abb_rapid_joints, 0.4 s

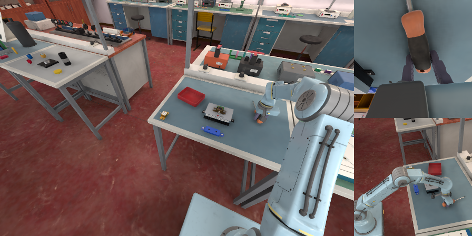R joints 4 49 10 77 -26 64 -22, 675 22 17, 0 1 -100, 22 -98 -1, 32. Torso joints 413. Camera 11 218 599, 60 28 -75, 42 -91 0
MoveAbsJ [3.9,48.6,10.1,77.3,-25.9,64.0,-22.3], vmax, fine, tool0;
g_MoveTo 31.9;
Set_torso [413.0];

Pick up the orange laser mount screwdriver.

MoveAbsJ [4.0,48.3,10.3,77.3,-26.0,64.4,-22.9], vmax, fine, tool0;
g_MoveTo 22.1;
